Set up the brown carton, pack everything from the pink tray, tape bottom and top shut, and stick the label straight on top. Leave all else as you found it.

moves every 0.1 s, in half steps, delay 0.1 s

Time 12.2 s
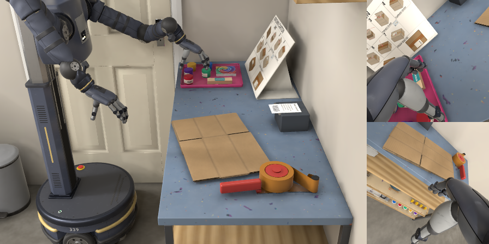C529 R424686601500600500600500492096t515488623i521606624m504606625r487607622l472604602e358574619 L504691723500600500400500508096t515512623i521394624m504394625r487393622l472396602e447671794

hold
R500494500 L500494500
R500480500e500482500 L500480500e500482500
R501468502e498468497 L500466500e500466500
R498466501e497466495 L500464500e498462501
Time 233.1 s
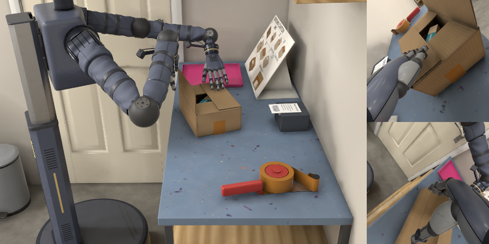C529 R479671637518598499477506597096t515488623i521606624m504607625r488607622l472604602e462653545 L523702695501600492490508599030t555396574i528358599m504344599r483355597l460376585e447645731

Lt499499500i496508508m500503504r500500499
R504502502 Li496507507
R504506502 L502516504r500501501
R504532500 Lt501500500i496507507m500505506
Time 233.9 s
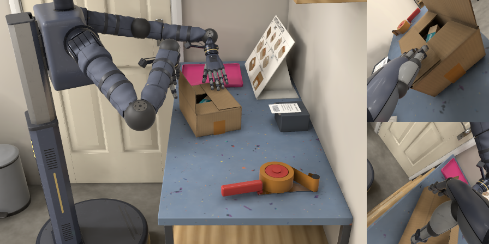C529 R483678638518598499476505597096t515488623i521606624m504607625r488607622l472604602e461656545 L523702695502600491490509599030t556396574i527357598m504344599r482355597l460376585e447645731

R549504513500500498500
R549514511 Lm501508509
R547520509502500496500l498504498
R545528507l498499501 Lm501509509r500501501
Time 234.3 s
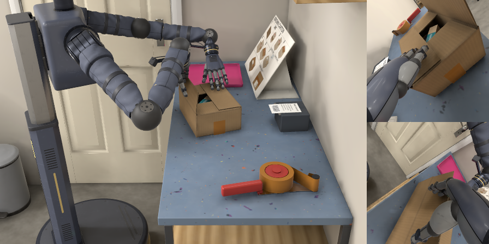C529 R491679640520598500476505597096t515488623i521606624m504607625r488607622l474606601e464658549 L523702695502600491490509599030t556396574i527358598m504345599r482355597l460376585e447645731

R541536507 Li497505505m501509510
R535536508494502506500r498499500l499496503 Lr500501501
R529534506493502515500 Li497504504m502509510
R528530506491502521500 Lm502510510r500501501
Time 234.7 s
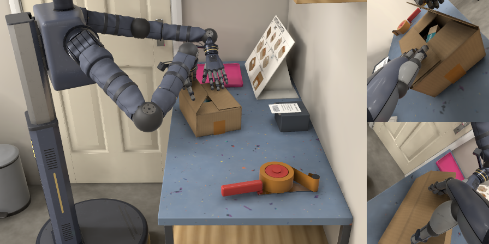C529 R498684642518598501476504597096t515488623i521606624m505607625r490609621l471605602e465661552 L523702695502600491490509599029t556396574i526358598m504345600r482356598l460376585e447645731

R530528504492502523500r496497501l501500500 Lm502510511
R530528504490502525500r496496502 Li497503504
R527528506488502529500 Li497503503m502511511r500501501
R522530504490502527500r495495502 Lm502510511r500501502
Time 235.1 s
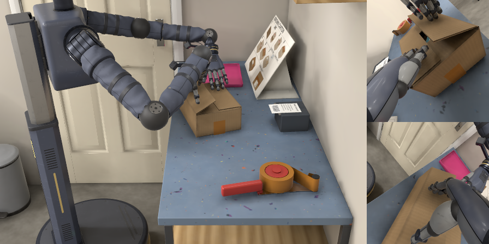C529 R502688643502600497475504597096t515488623i521606624m505607625r489609620l472604602e469664559 L523702695502600491490509599030t556396574i526357598m504345600r482356598l460376585e447645732

R518530503492502523500m499500500r495495502 Li497504504
R512528499491502515500 Li498503503m502512512r500500501
R508526499 L502514504i498502502
R506520500r501501500 L502500504r500501502
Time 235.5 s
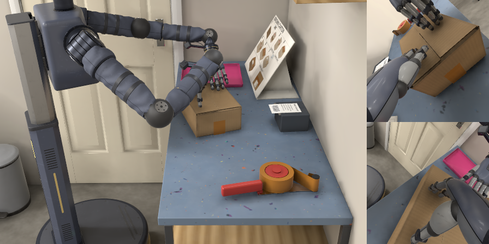C529 R504692643488599493474503597096t515488623i521606624m506607625r485604622l472604602e472665565 L523702695502600491490509599029t556396574i526358598m505345600r482355598l460376585e447645732

Rm496500501r502502499 L500486506r500503504
Rr502502499 L487490511506494500500m501511510r500500499e478498560
Rm496499502r502501499 L465504519500488494500e455516601
R502516502m495498502r501501500 L450514524495486492500i501500500r500501500
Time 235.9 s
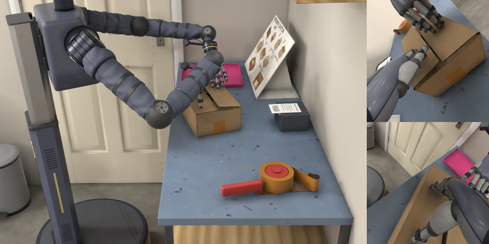C529 R504692643488599495474502597096t515488623i521606624m507608624r487606622l472604602e472666565 L520699696504600492485509598026t556396574i524359599m503350605r483358602l460376585e442646744

L440518526493484490500i502499499m503508507r500497496
Rm494499502 L434520525491482491500m504508507
L449522518493488492500i502498498m504507506
Rm493499502 L476522508498496498500m505506505
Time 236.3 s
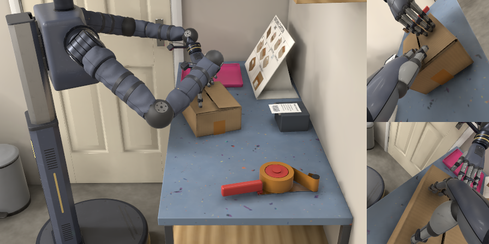C529 R504692643488599495474502597096t515488623i521606624m506606625r487607622l472604602e472666565 L508701700514598486474517595026t556396574i526358598m503352607r483359602l460376585e427652762

L496530502m505504504
Rm493500501 L502538500
Rm493500501 L502532500m505504505
L502526498
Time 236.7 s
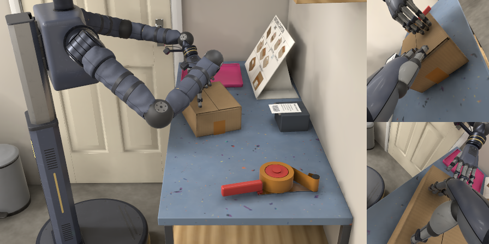C529 R503692644488599495474502596096t515488623i521606624m505605625r487607622l472604602e472666565 L507704700515597484473520594029t556396574i527356596m504347602r483357601l460376585e425655762

Rm493501501 L502522498m505506507r500497496
Lm505506506
Rm493502501 Lr499497496
R508520497492504501500 Lr499498495
